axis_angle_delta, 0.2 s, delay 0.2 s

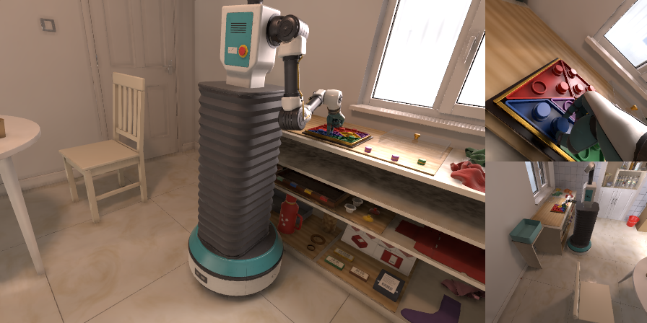R 405 -273 850, 2 0 -100, 100 3 2, 15, tips 15 26 124, 15 66 125, 7 45 64, -10 41 58, -22 41 52. Base. Camera -940 -750 1215, 72 57 -40, 65 -76 7

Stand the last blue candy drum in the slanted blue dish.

position: 0.0 0.0 0.4; gripper: 1.9; thumb: 0.0 -0.3 0.0; index: 0.0 0.4 0.0; middle: 0.0 0.0 0.0; ring: 0.0 -0.1 0.0; little: 0.1 -0.1 0.1
base: 0.0 0.0 0.0
